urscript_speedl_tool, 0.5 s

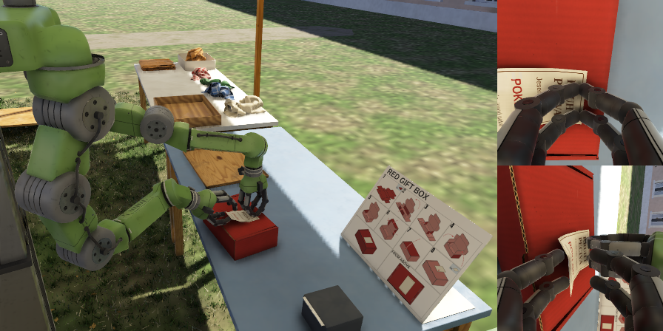R -45 725 1114, 69 53 50, 47 -85 24, 27, tips 18 -25 146, 18 18 146, -18 19 146, -18 -21 146. L 40 753 1161, 3 100 2, 86 -4 52, 0, tips 19 4 146, 18 -7 146, -18 -6 146, -18 6 146. Base. Camera 848, 1 45 90, 100 -3 0

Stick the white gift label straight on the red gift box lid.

speedl(in_tool([0.001, -0.004, -0.005, 0.05, 0.03, -0.02]), a=5) # right
rq_move(191) # right
set_thumb([-0.001, 0.002, 0.000]) # right
set_index([0.000, 0.012, 0.002]) # right
set_middle([0.000, 0.010, 0.002]) # right
set_ring([0.000, -0.007, 0.002]) # right
speedl(in_tool([0.000, -0.001, 0.000, 0.00, 0.00, 0.00]), a=5) # left
rq_move(255) # left
set_thumb([0.000, 0.000, 0.000]) # left
set_index([0.000, 0.000, 0.000]) # left
set_middle([0.000, 0.000, 0.000]) # left
set_ring([0.000, 0.000, 0.000]) # left
set_base([0.000, 0.000, 0.000])
